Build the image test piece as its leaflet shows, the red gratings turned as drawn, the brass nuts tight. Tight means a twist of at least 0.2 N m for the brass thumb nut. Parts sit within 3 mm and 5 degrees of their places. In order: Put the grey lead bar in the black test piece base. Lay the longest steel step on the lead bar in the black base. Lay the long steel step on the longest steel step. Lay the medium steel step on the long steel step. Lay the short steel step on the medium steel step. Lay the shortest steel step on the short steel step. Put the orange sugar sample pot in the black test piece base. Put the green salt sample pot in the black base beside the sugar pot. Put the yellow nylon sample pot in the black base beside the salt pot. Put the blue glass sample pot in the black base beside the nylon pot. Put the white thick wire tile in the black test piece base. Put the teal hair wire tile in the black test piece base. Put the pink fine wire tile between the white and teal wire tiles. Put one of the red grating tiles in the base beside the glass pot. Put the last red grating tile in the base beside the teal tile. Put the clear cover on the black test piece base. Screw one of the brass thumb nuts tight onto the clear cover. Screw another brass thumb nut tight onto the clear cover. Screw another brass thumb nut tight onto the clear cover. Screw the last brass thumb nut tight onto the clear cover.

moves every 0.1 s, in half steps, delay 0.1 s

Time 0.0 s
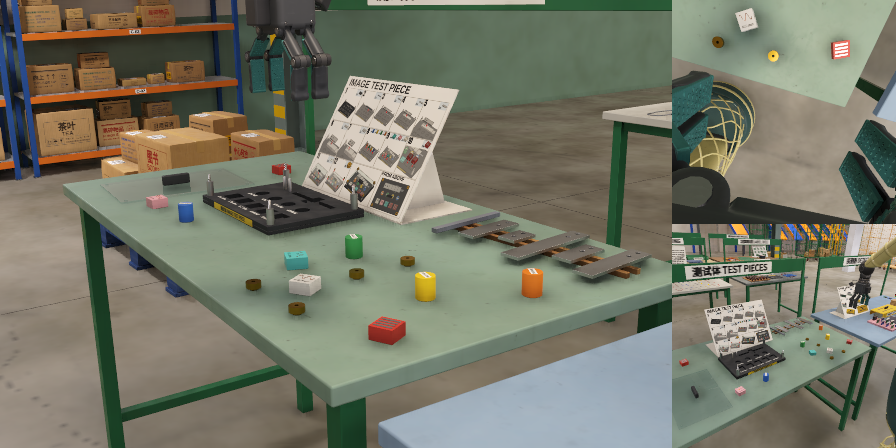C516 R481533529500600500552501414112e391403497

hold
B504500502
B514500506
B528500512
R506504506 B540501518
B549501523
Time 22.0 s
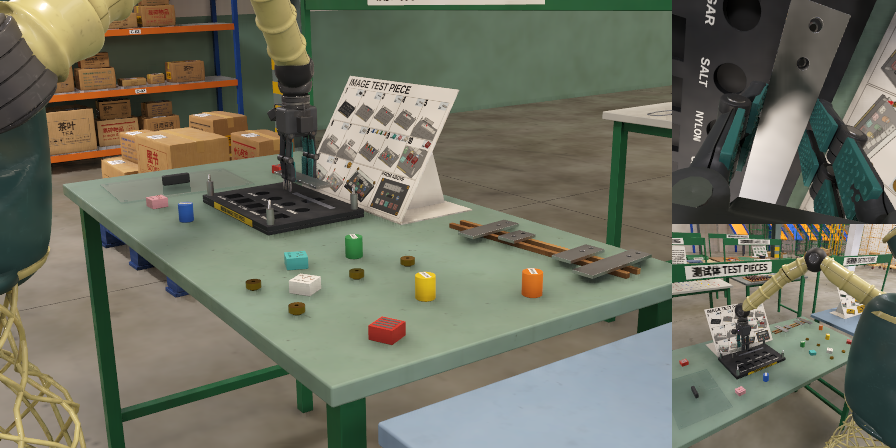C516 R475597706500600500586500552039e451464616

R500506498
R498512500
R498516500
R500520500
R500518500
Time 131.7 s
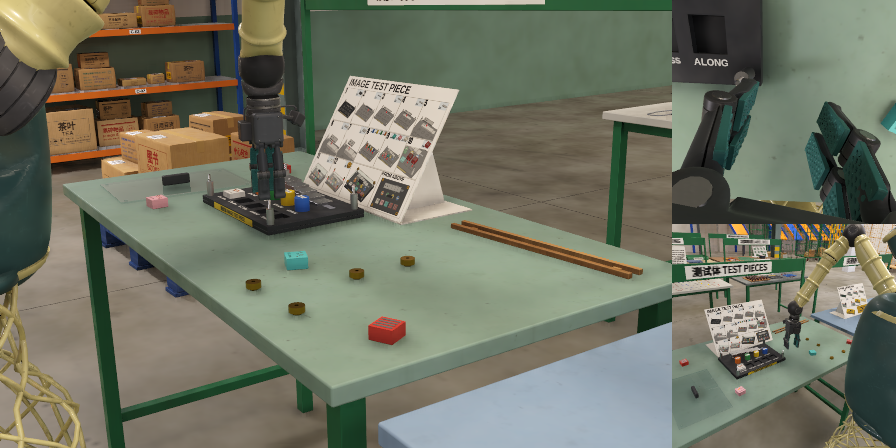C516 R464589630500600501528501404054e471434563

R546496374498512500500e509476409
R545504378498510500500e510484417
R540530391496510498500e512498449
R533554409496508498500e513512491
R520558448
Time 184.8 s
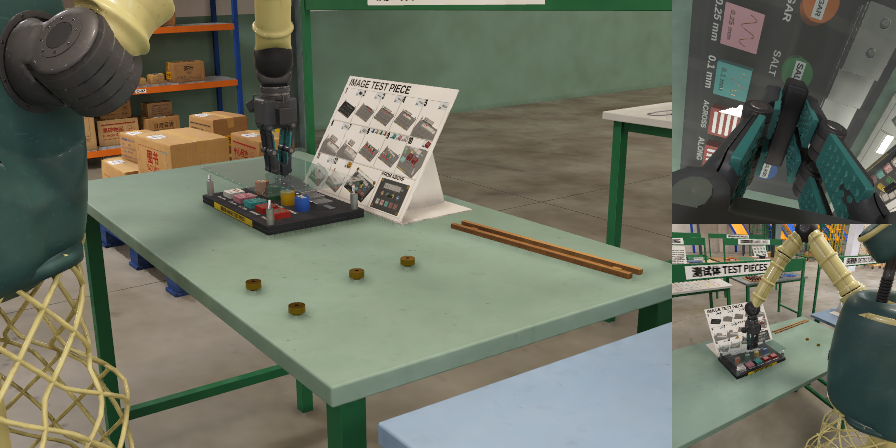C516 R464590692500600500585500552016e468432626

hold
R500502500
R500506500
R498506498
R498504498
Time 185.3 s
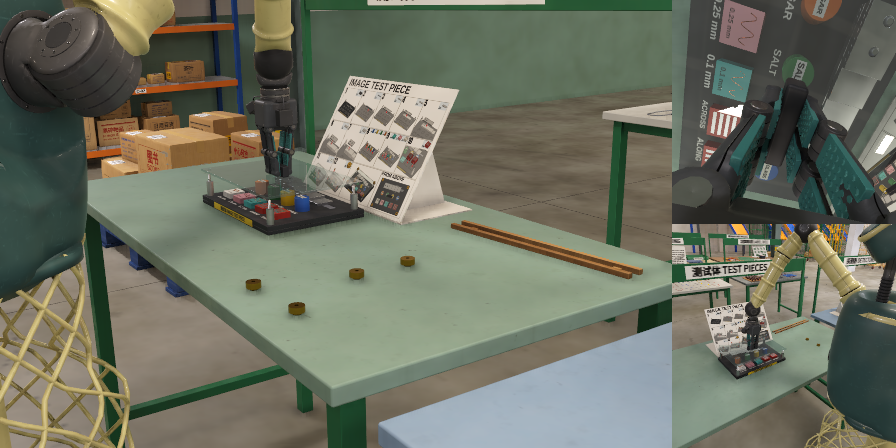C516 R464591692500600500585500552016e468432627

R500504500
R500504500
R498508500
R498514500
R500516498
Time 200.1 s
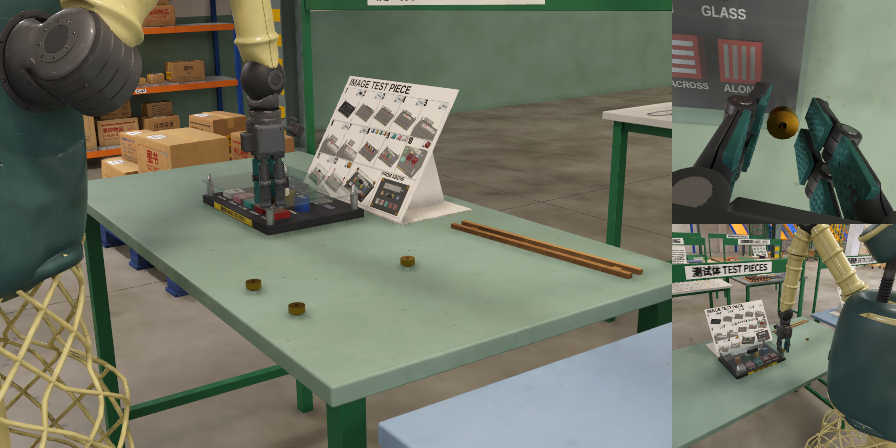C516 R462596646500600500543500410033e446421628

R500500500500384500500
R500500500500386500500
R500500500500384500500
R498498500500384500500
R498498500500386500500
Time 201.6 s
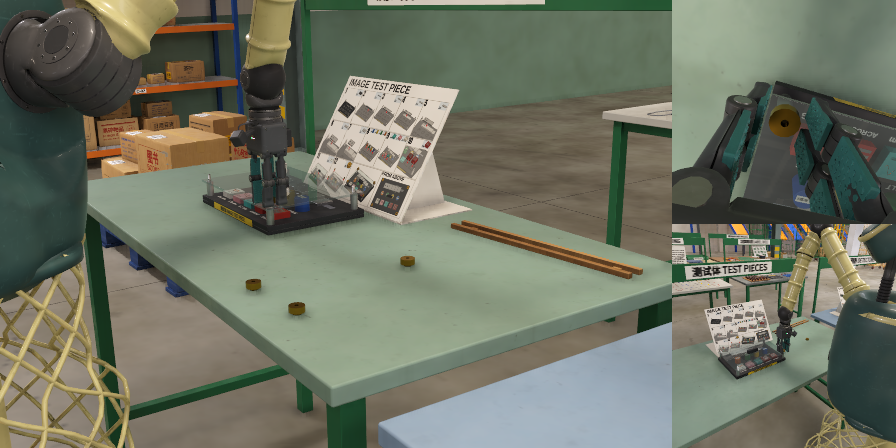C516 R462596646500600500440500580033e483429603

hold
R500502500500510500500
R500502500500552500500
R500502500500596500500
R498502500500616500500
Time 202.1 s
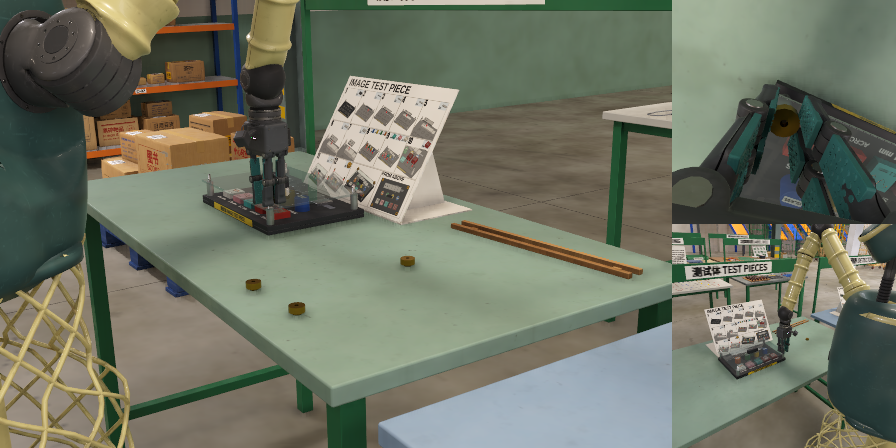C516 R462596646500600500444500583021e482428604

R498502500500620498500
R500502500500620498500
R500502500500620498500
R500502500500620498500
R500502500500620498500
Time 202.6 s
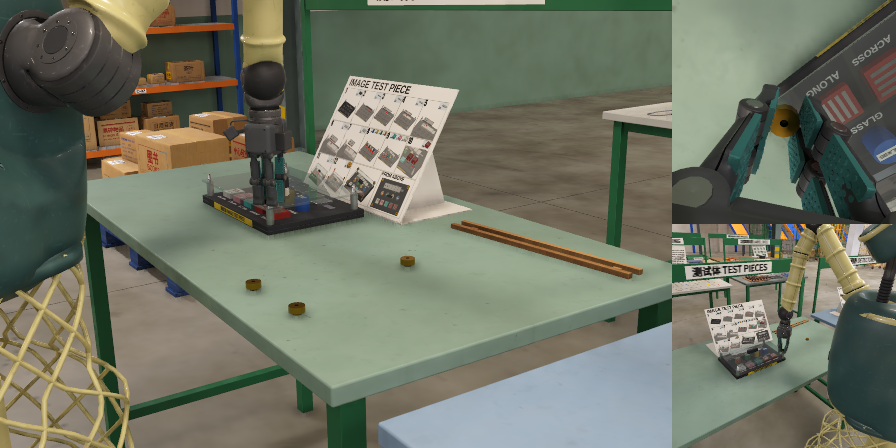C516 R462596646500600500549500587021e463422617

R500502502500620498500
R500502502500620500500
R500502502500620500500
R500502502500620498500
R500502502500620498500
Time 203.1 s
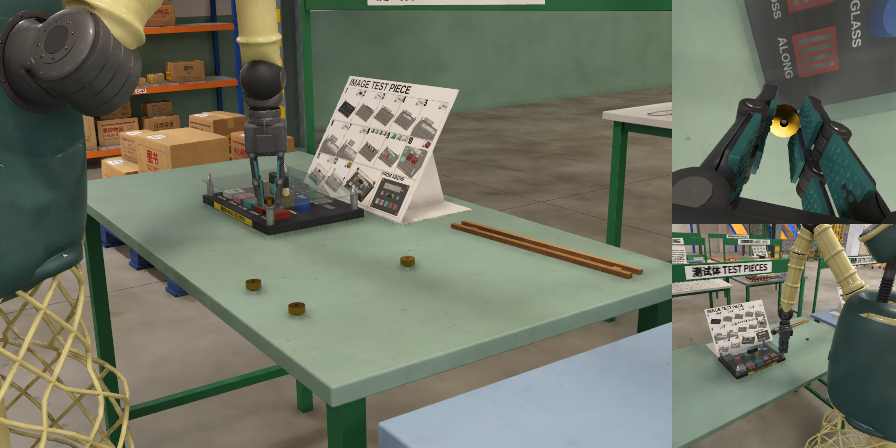C516 R462596646500600500600500493021e453421623

R500502502500620500500
R500502502500618500500
R500502500500620498500
R500502500500620498500
R500502500500620500500
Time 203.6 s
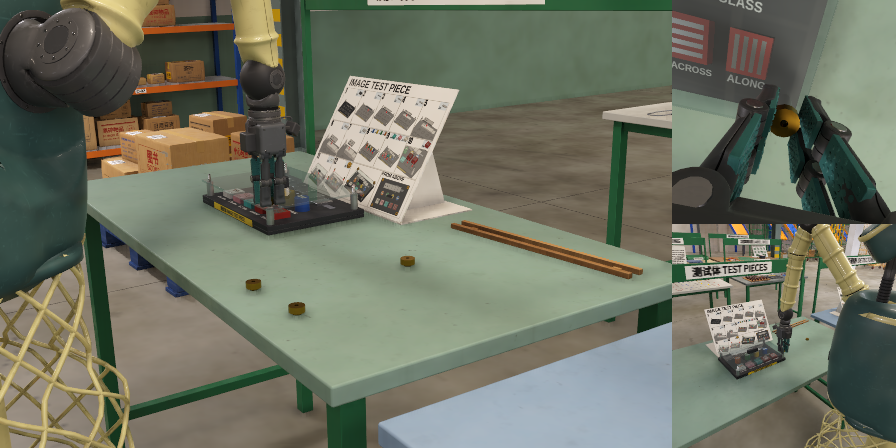C516 R462596646500600500537500407021e445421628

R502502500500622500500
R502502500500620500500
R500502500500618498500
R500502500500620498500e452510532
R500502500500622500500
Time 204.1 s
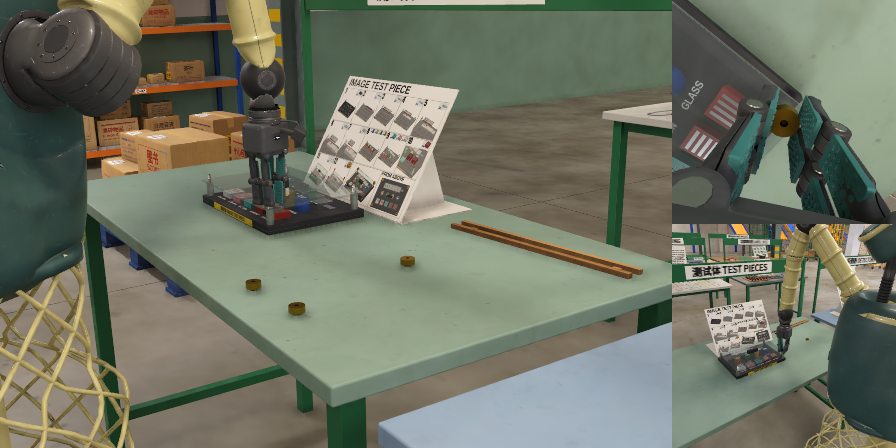C516 R462596646500600500433500426021e436422634

R500502500500612500500
R500502500500570498500
R500502500498526498500
hold
hold
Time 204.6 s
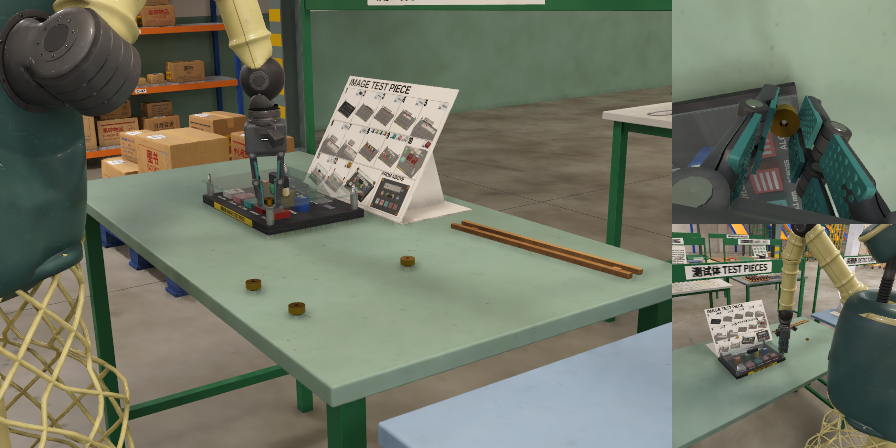C516 R462596646500600500400500492021e425424641

R500500500500500500514
R500500500500492500512
R500500500500452500500
R500500500500408500500
R502500500500386500500
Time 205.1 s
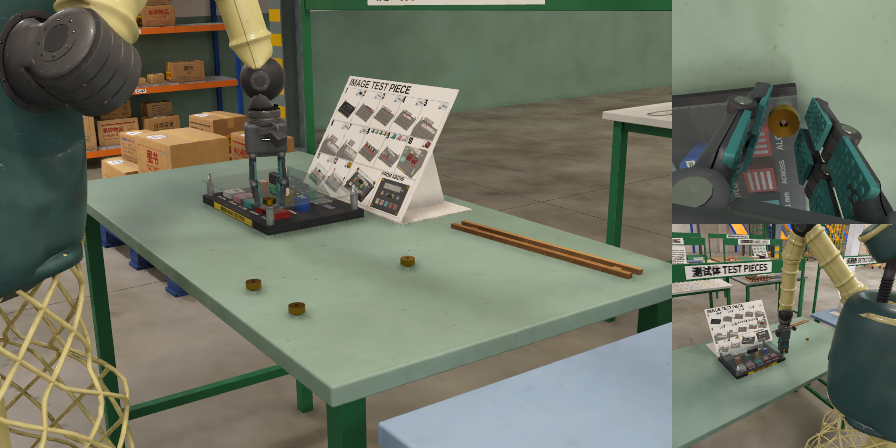C516 R462596646500600500403500477033e428424639

R502500500500382500500
R500498502500382500500
R498498500500384500500
R498500500500384500500
R500500500500384500500
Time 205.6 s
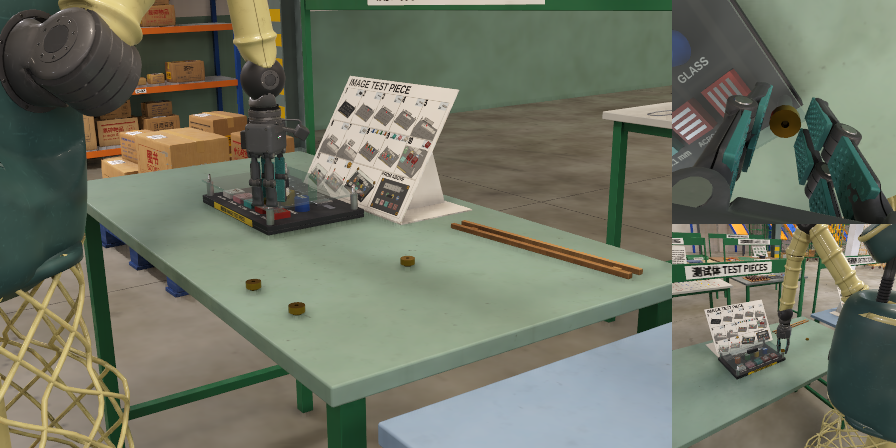C516 R462596646500600500478500402033e441421631

R500500500500386500500
R500500500500384500500
R500500500500384500500
R500498500500384500500
R498498500500386498500
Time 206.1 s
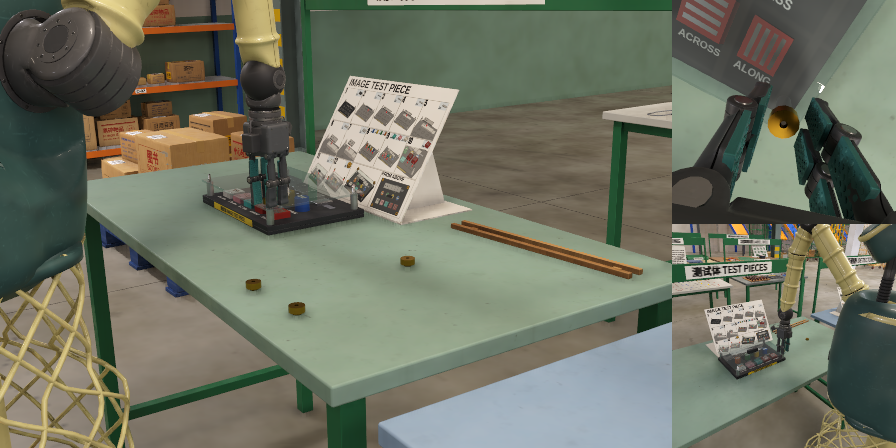C516 R462596646500600500578500438033e449421626

R498500500500384498500
R498500500498384500500
R500500500498384500500
R502500500500384500500
R500500500500384500500
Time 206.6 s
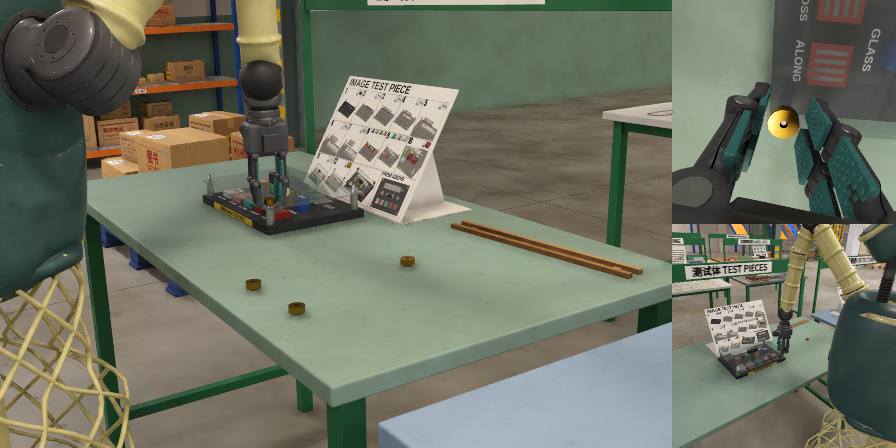C516 R462596646500600500590500543033e456421622

R498498500500384500500
R498500500500386500500e563512457
R500500500500384500500e576518448
R500500500500384502500e580524446
R500500500500386500500
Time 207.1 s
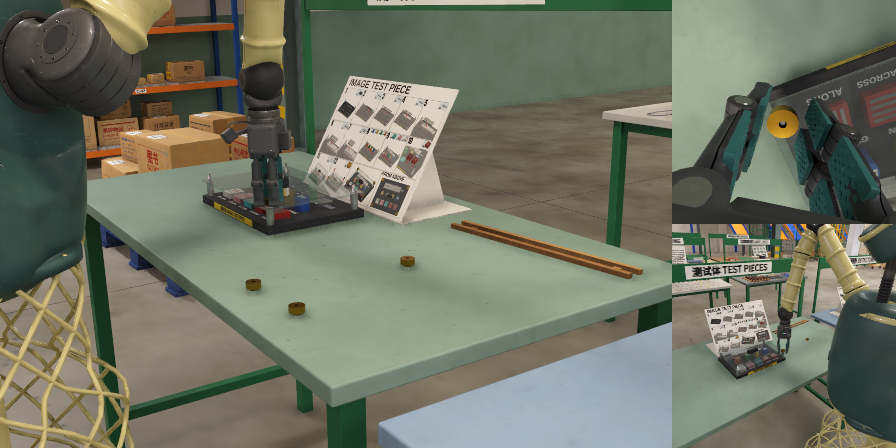C516 R462596646500600500511500599033e471424612

R500500500500392500467e576532446
R498500500500434500500
R500502498500486500500
R498502500500544500500
R498502500500592500500
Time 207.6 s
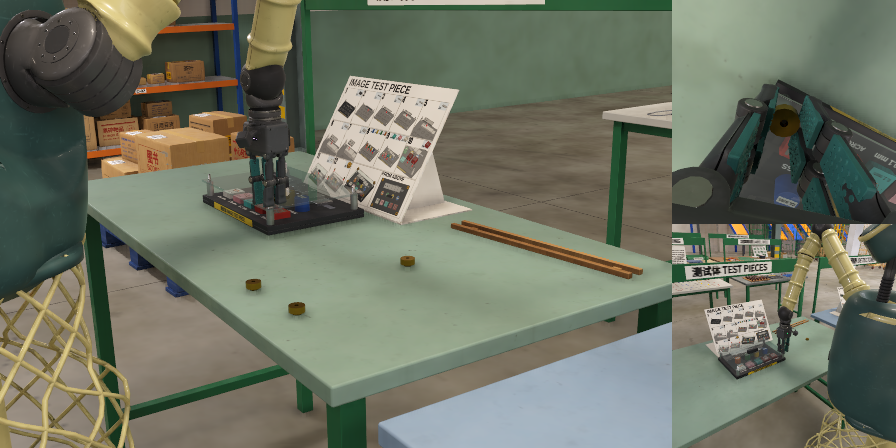C516 R462596646500600500434500575022e485430602

R498502500500612500500
R498502500500618500500
R500502500500620498500
R500502500500620498500
R500502502500620498500
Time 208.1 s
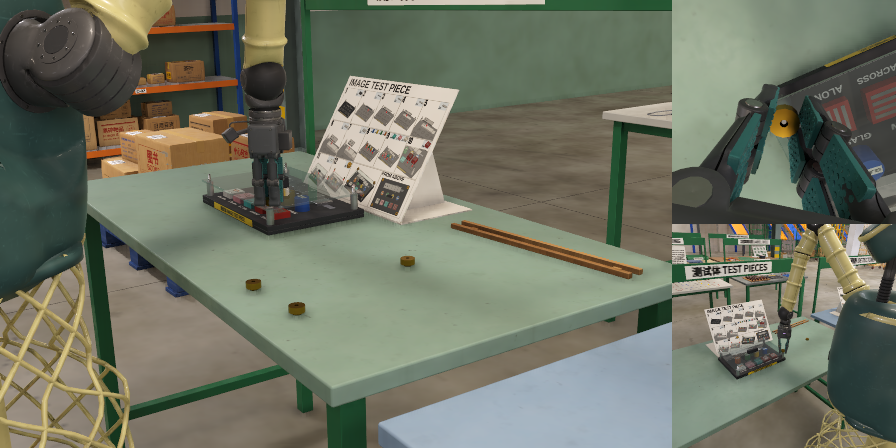C516 R462596646499600500527500596021e467423614

R500502500500620500500
R500502502500620500500
R500502502498618498500
R500502502498620500500
R500502502500618500500
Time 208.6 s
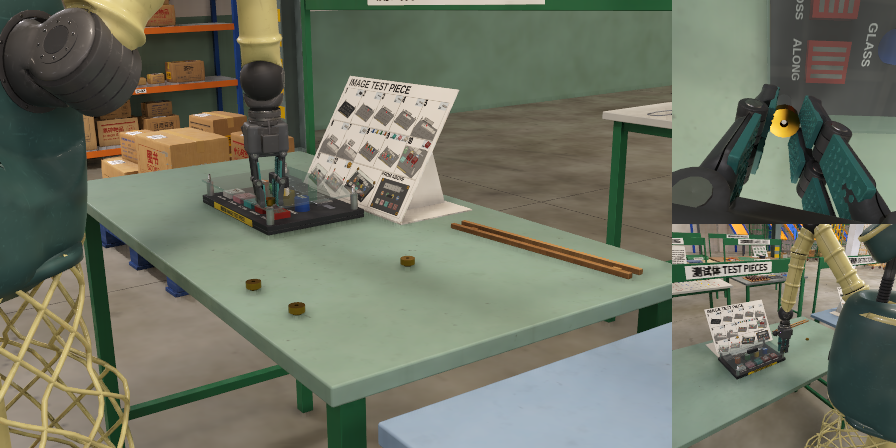C516 R462596646500600500598500517021e455421623

R500502502500618498500
R500502502500620498500
R500502502500620498500
R500502502500620498500
R500502500500618498500
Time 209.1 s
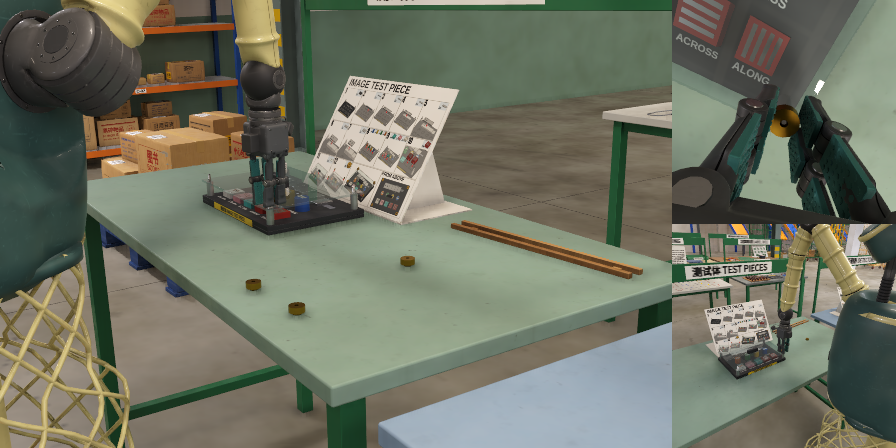C516 R462596646499600500558500419021e448421627

R500502500500618498500
R500502500500620498500
R500502502500618498500
R500502500500620498500
R500502500500620498500
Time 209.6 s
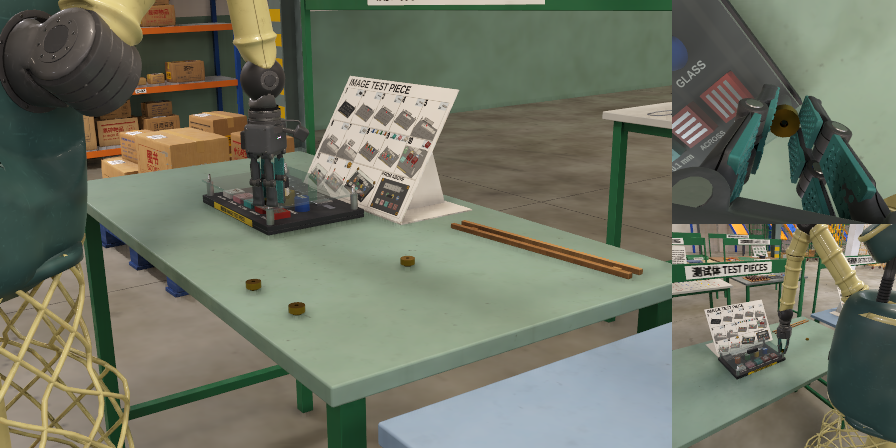C516 R462596646500600500452500412021e440422632

R500502500500618498500e448512532
R500502500500614498500
R500502500500572500500
R500502500500526500515
R500502500500506498512
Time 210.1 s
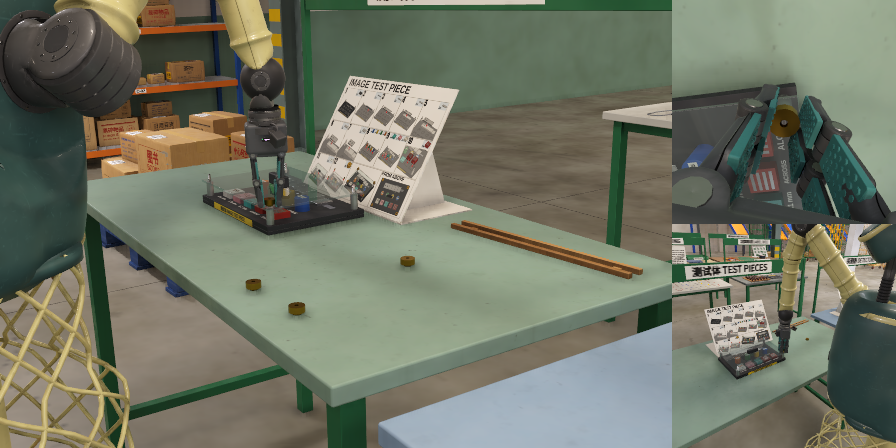C516 R462596646499600500400499491021e427424639

R500500500500496498500
R500498502498456500500
R500498500498410500500
R500500500500388500500
R502500500500384502500
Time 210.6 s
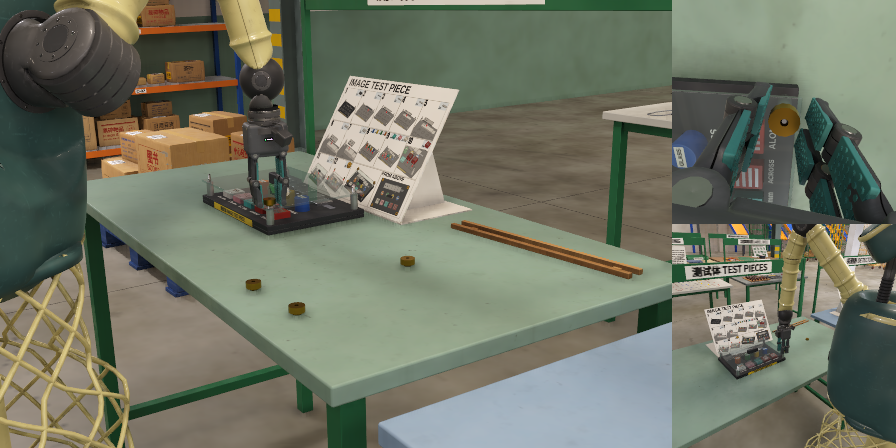C516 R462596646500600499409500459033e431423637

R500500500500382502500
R498498500500384500500
R498498500500384500500
R500500500500384500500
R500500500500384500500
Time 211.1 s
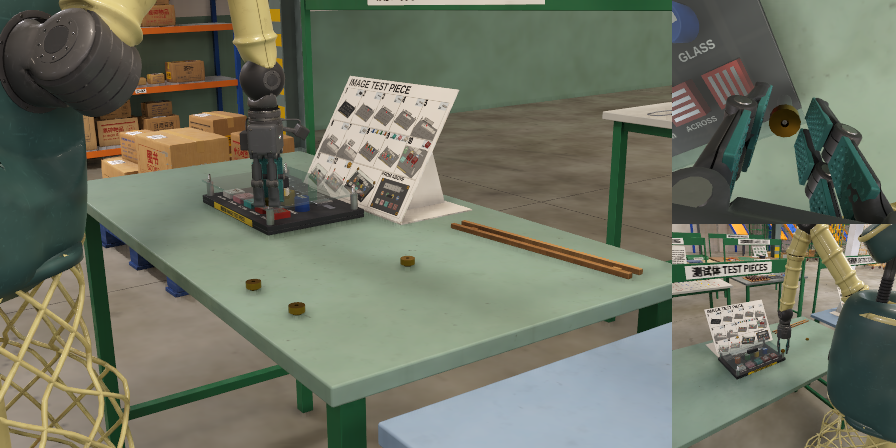C516 R462596646500600500497500400033e443421630

R500500500500384500500
R500500500500384500500
R500500500500384500500
R500498500500384500500
R498498500500386500500
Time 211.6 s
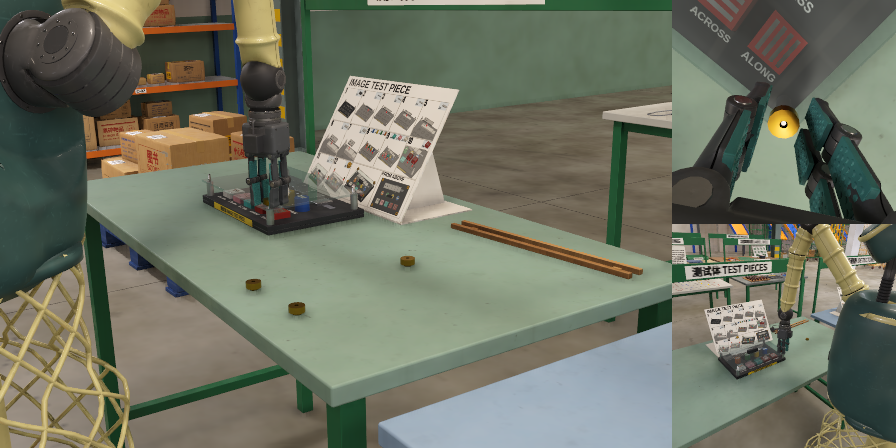C516 R462597646500600500589500455033e451421625

R498500500500384500500
R500500500500384498500
R500500500500384500500
R498500500500384500500
R500500500500386500500
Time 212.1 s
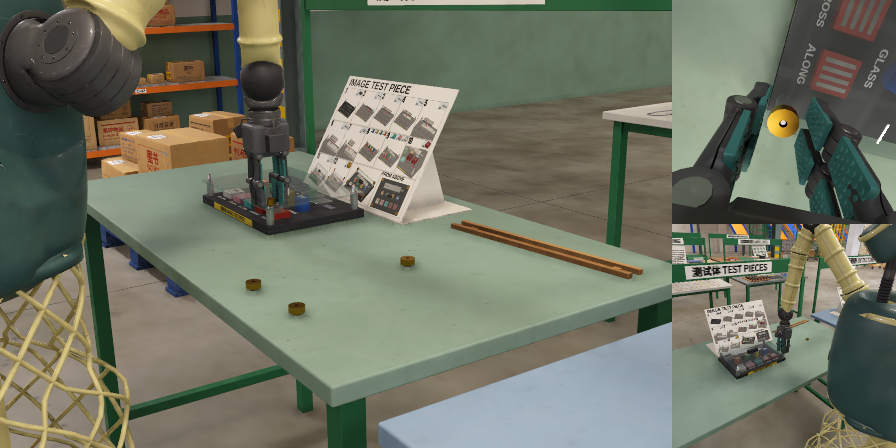C516 R462596646500600500580500561033e459422620

R500500500500386500500
R500500500500384500500
R500500500500384500500
R500500500500386500500
R498500500500390500500
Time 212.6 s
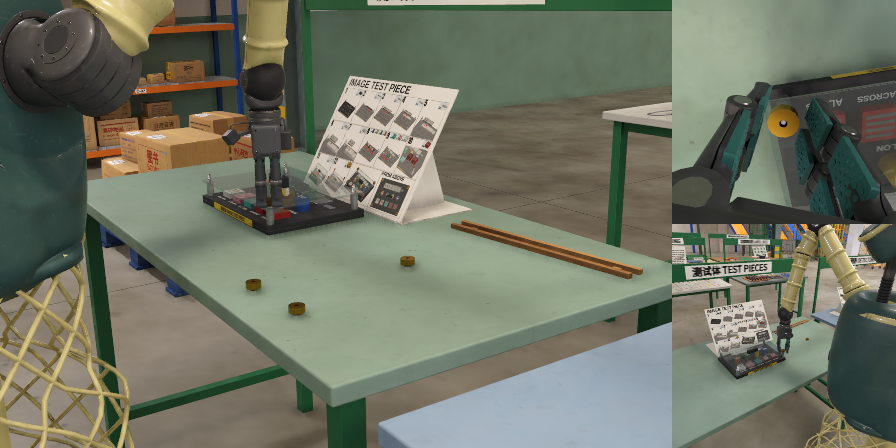C516 R462597646500600500480500598033e475426609

R498498500500428500500
R500498500500474500500
hold
R498500500
hold
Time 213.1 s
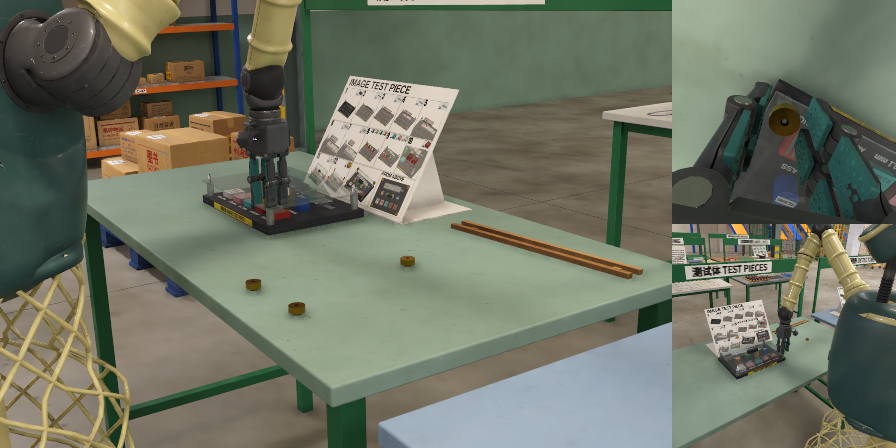C516 R462596646500600500432500573033e486430601

hold
R498500500
hold
R498500500
hold
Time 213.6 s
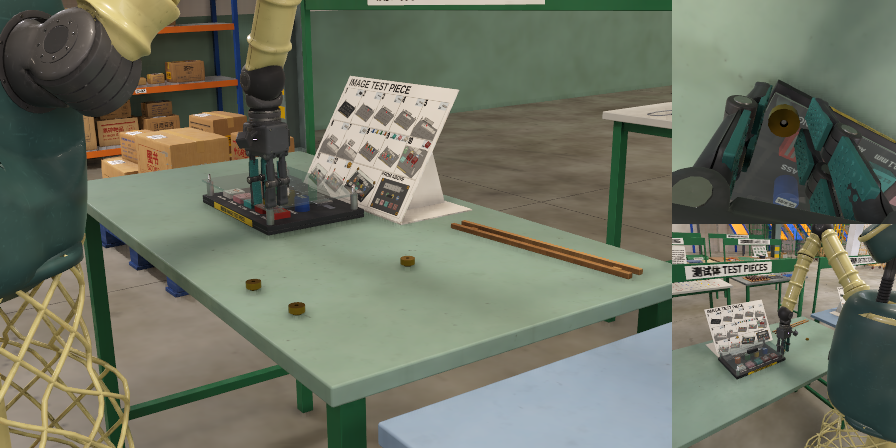C516 R462596646500600500432500574033e486430601

hold
R498500500500500500467
hold
hold
R498500500
R498500500500522500500e492496507
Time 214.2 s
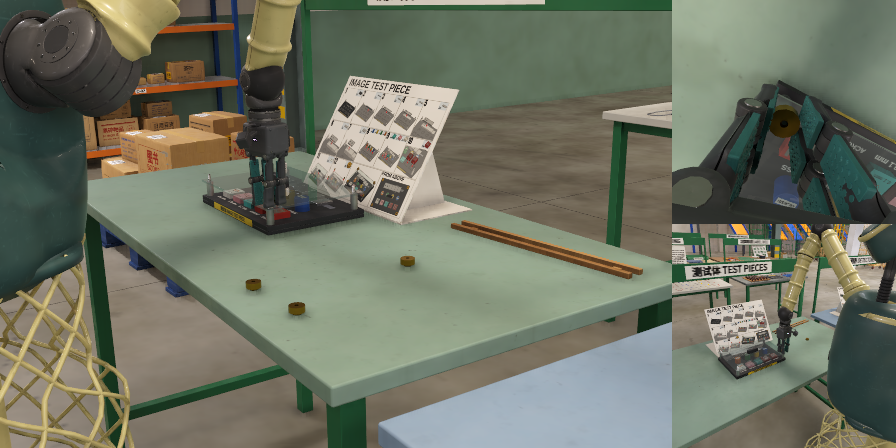C516 R462597646500600500432500574022e486430602

R498502500500566500500
R498502500500600500500
R498502500500614500500
R498502500500618500500
R498502500500618498500
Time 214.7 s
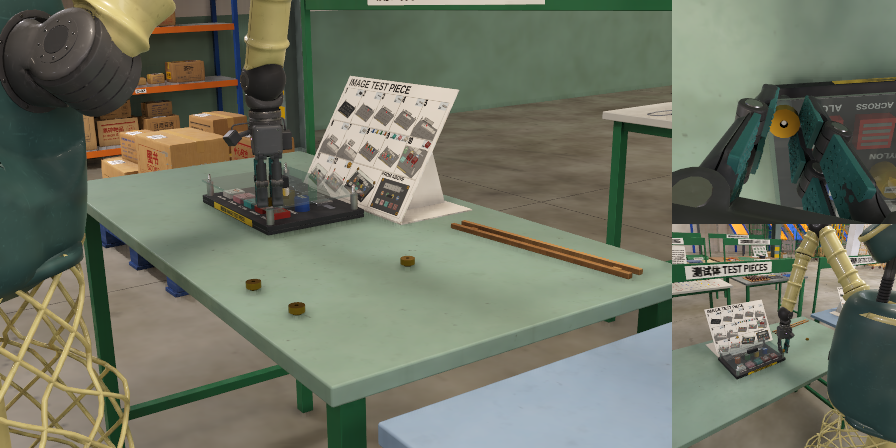C516 R462597646499600500492500600021e474425610

R498502500500618498500
R498502500498616498500
R498502500500618500500
R500502500500618500500
R500502500500618500500
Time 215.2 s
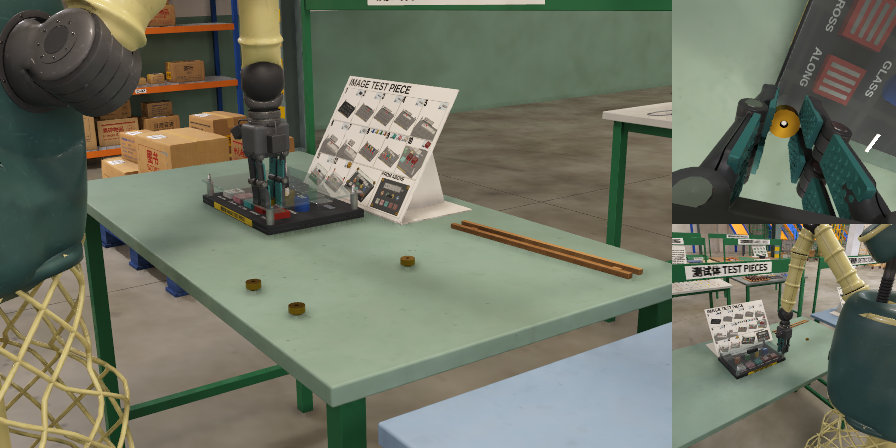C516 R462597646500600500586500551021e458422621

R498502500500618500500
R498500500500618500500
R498502500500618500500
R500502500500618500500
R500502500500616500500
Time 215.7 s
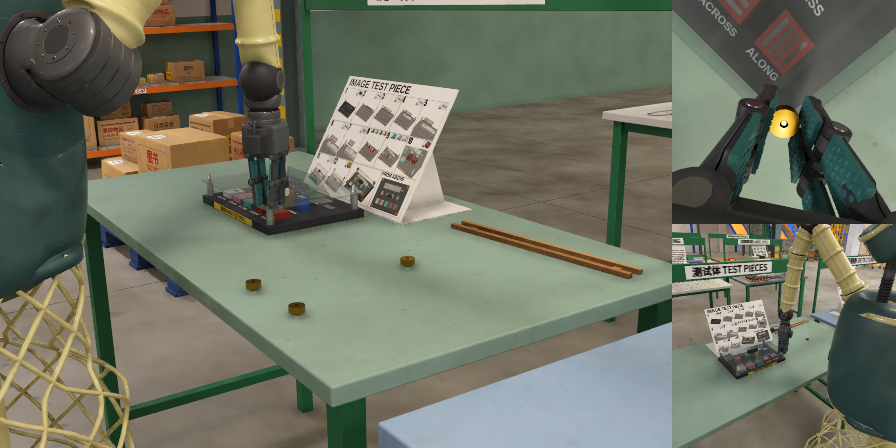C516 R462597646500600500589500454021e450421626

R500502500500618500500
R500502500500618500500
R498502500500618500500
R498502500500616500500
R500502500500618500500
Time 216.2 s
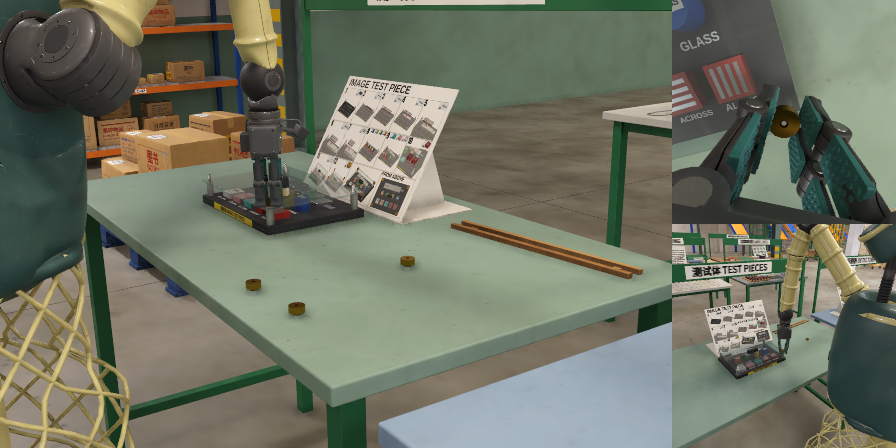C516 R462597646500600500486500401021e443422630

R500502500500618500500
R498502500500616500500
R498502500500618498500e445510534
R498502500500600500500
R498502500500552500500
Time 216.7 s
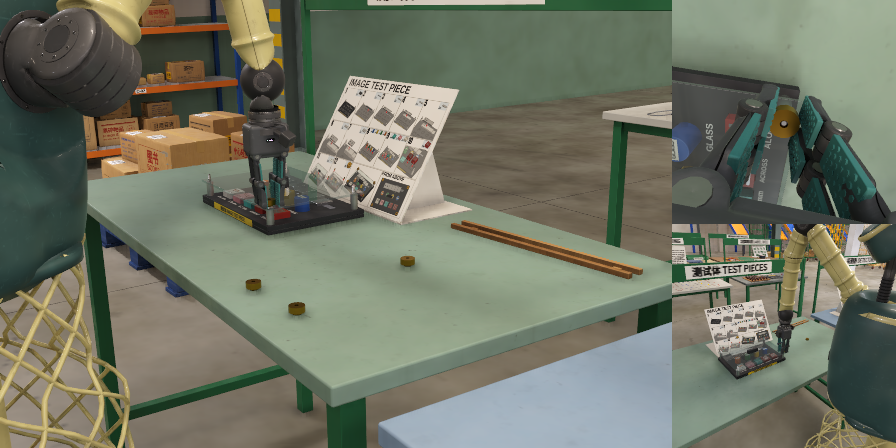C516 R462597646500600500404500471021e432423637

R500500500498514500514
R500500500498500500512
hold
hold
hold
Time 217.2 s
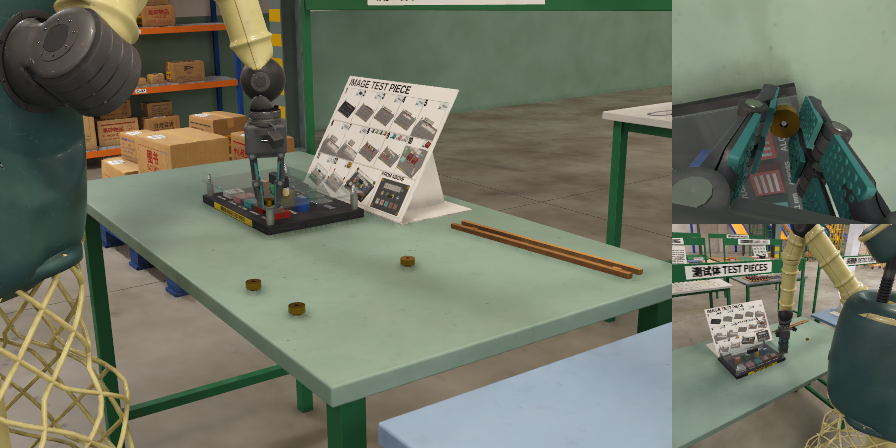C516 R462597646499600500400499493021e427425640

hold
hold
hold
R498498500500482500500
R498498500500436500500
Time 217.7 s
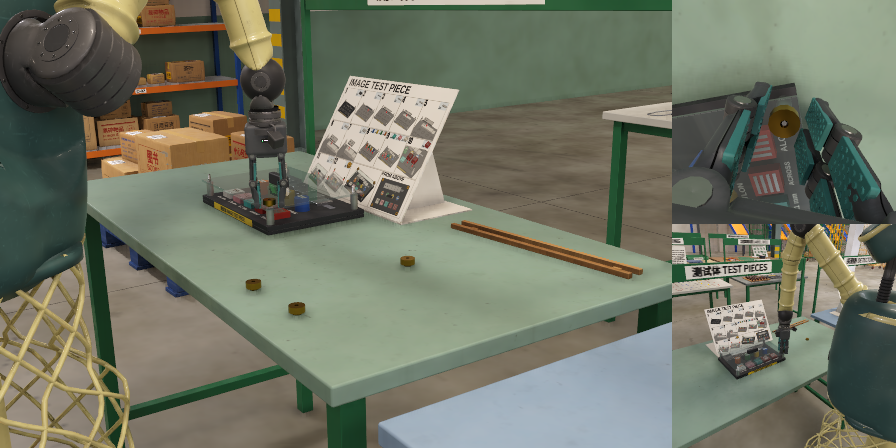C516 R462597646500600500400500493033e427425640

R500500500500398500500
R502500498500386500500
R500500500500384500500
R498500500500384502500
R498500500500382502500
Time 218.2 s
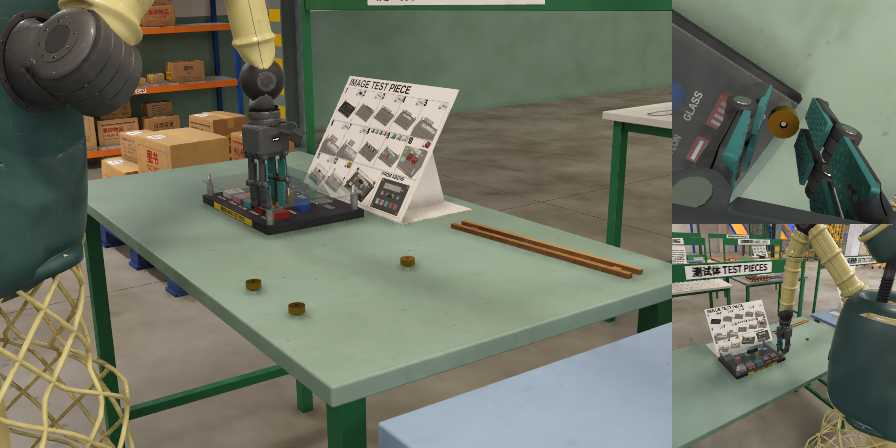C516 R462597646500600500442500418033e438422633

R500500500500384500500
R500500500500384500500
R498498502500386500500
R500498500500384500500
R500500500500382500500
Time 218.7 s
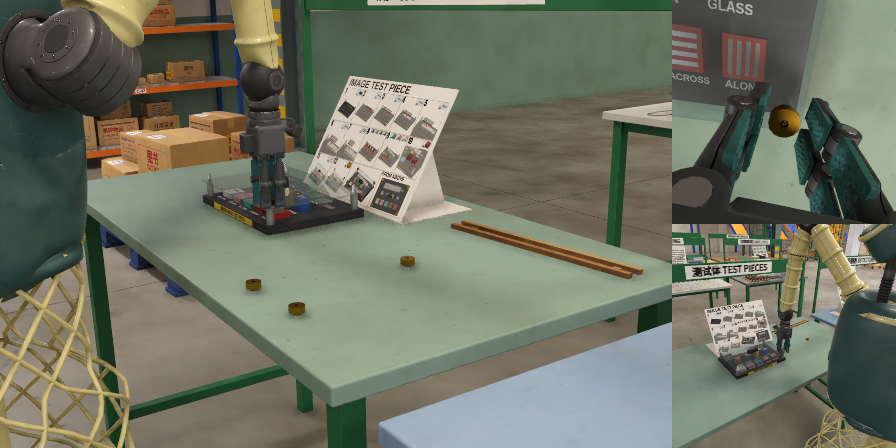C516 R462597646500600500549500413033e447421628

R500500500500384500500
R500500500500386498500
R498500500500386498500
R498500500500384500500
R500498500498384500500
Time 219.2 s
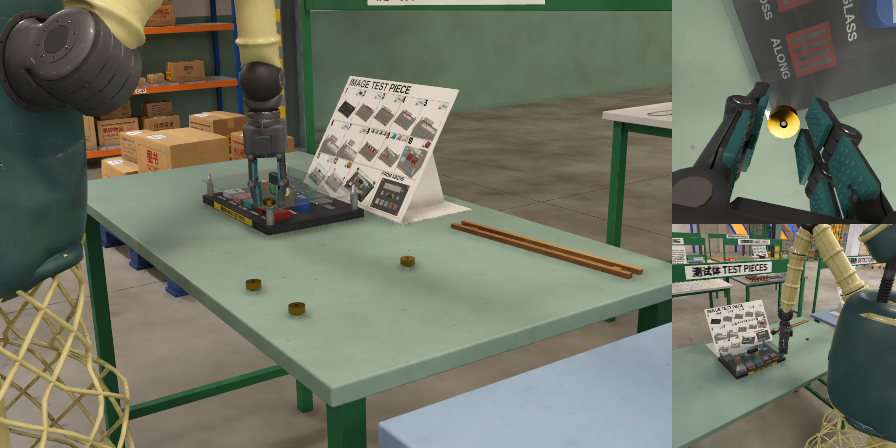C516 R462597646500600500600500507033e453421624

R500500500500384500500
R500500500500384500500
R498500500500384500500
R500498500500384500500e568514452
R500500498500384500500
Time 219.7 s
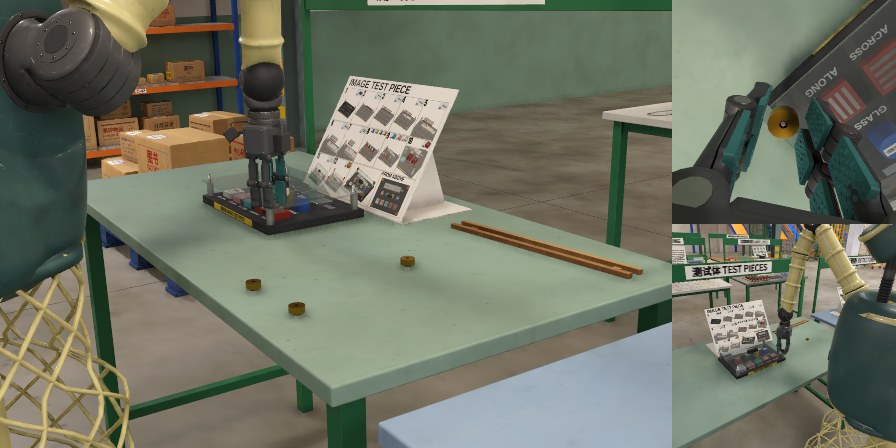C516 R462597646500600500537500593033e464423617

R500500500500404500467
R500502500500450500500
hold
hold
R498500500500518500500
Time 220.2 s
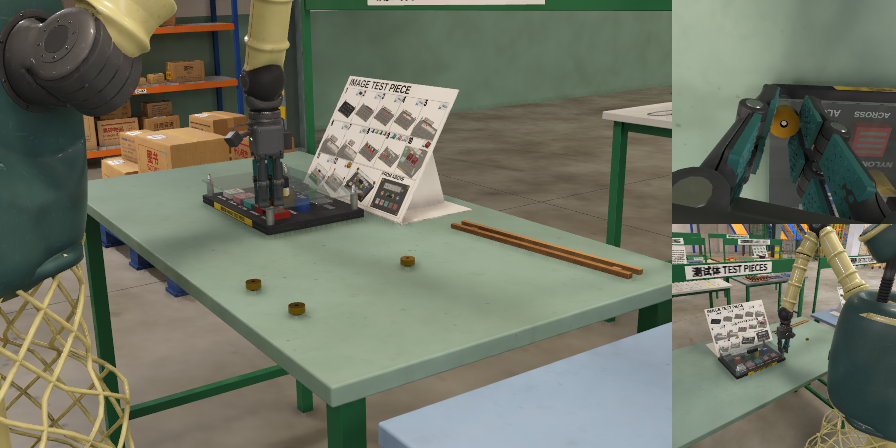C516 R462597646500600500471500596021e478427608

R498502500500562500500
R498502500500598500500
R498502500500612500500
R498502500500614500500
R498502500500612500500
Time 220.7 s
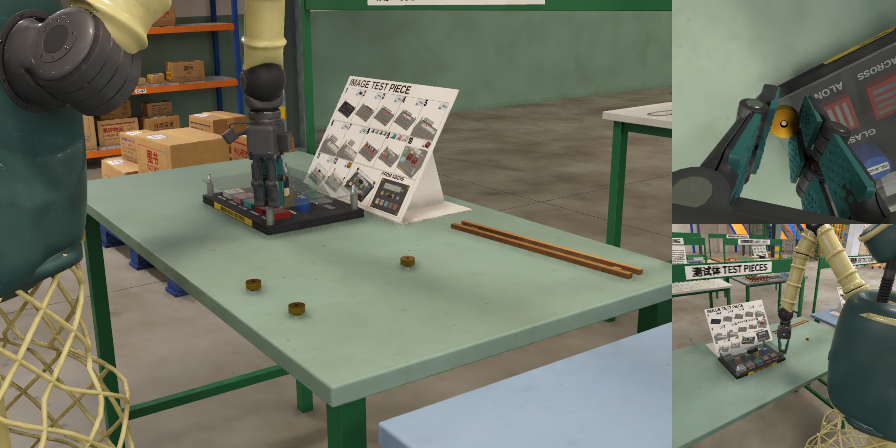C516 R462597646500600500532500595020e467423615

R498502500500612500500
R498502500498614500500
R498502500498614500500
R498502500500614500500
R498502500500612500500
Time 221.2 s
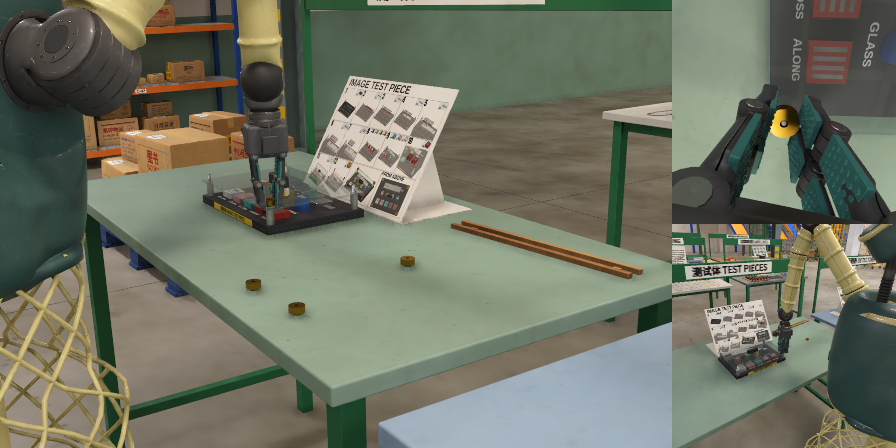C516 R462597646500600500598500518020e455422623

R500502500500612500500
R500502500500612500500
R500502500500614500500
R500502500500614500500
R500502500500614500500
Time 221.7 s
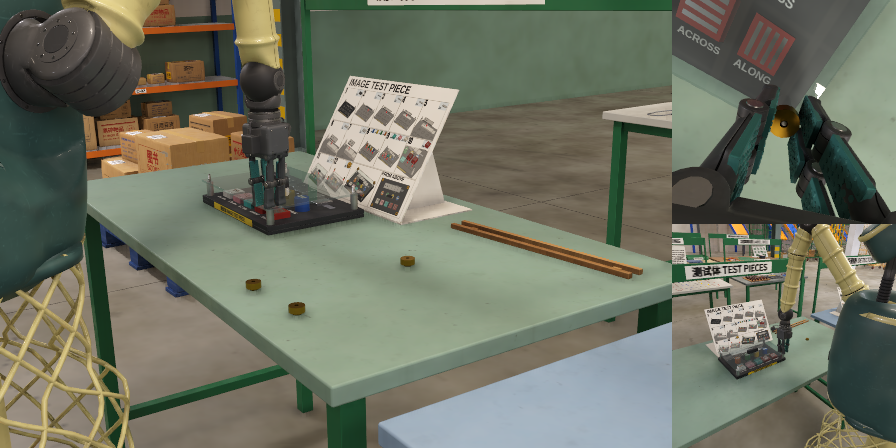C516 R462597646500600500564500423020e449421627

R500502500500612500500
R500502500500614500500
R500502500500614500500
R500502500500614500500
R500502500500614498500
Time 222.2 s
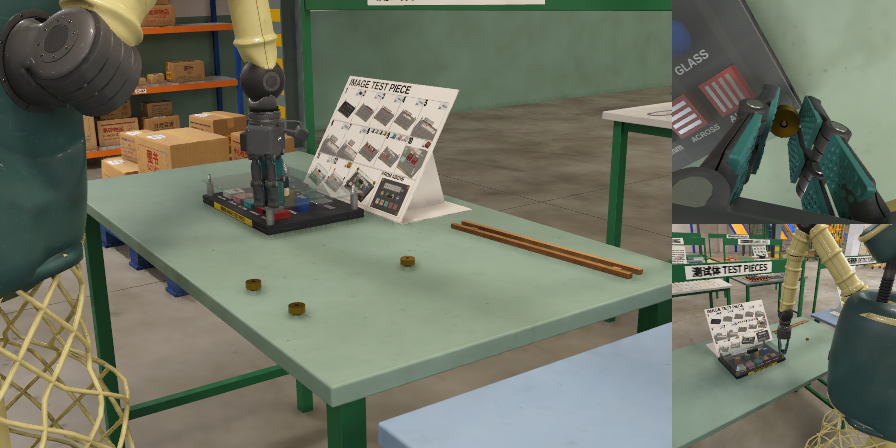C516 R462597646500600500464500407020e442422631

R500502500500614498500
R500502500500598500500
R500502500500554500500
hold
hold
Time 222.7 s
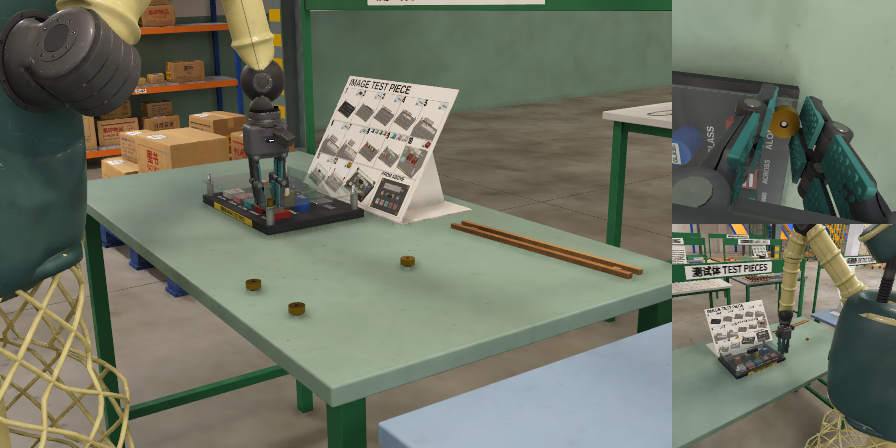C516 R462597646500600500407500464023e433423637

R500500500500504500514
hold
hold
hold
R498500500
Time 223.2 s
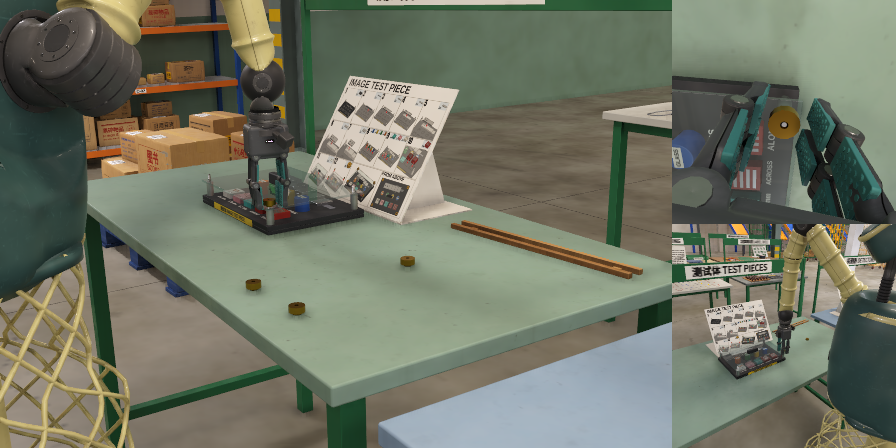C516 R462597646500600500406500467036e433423637

hold
hold
R500482500
R504464496500498500500
R528458474500484498500
